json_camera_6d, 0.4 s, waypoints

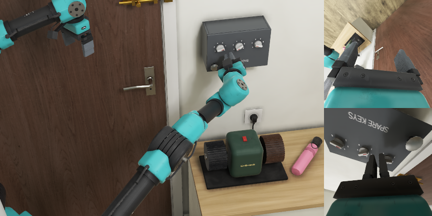R 262 -191 1845, 2 -69 72, -86 36 36, 10. L -278 -208 1603, 5 77 64, -71 -42 57, 94. Camera 2232, -5 -77 -64
{"right": {"position": [0.262, -0.191, 1.845], "rotation": [0.506, 0.630, 0.589, -0.862, 0.355, 0.361], "gripper": 0.010}, "left": {"position": [-0.278, -0.208, 1.603], "rotation": [-0.706, 0.478, -0.522, -0.706, -0.424, 0.568], "gripper": 0.094}}

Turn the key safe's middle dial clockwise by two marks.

{"right": {"position": [0.278, -0.186, 1.857], "rotation": [0.945, 0.282, 0.165, -0.312, 0.632, 0.709], "gripper": 0.010}, "left": {"position": [-0.278, -0.208, 1.603], "rotation": [-0.706, 0.478, -0.522, -0.706, -0.423, 0.568], "gripper": 0.094}}
